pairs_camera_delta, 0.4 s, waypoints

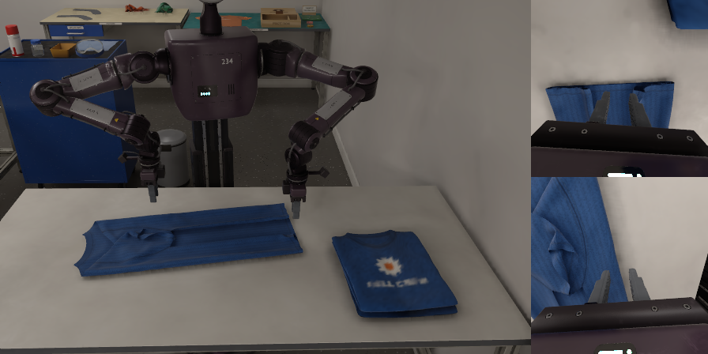R -381 64 1607, -1 87 50, -5 -50 87, 30. L 99 115 1546, -1 87 50, 5 50 -87, 30. Base. Camera 1753, 1 -87 -50

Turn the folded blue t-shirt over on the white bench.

R: position x=+2 y=+0 z=-1 rotation rx=+0.0 ry=-0.1 rz=+0.1 | L: position x=+2 y=+1 z=+0 rotation rx=+0.0 ry=+0.0 rz=+0.1 | base forward=-2 left=+98 turn_left=-10.3
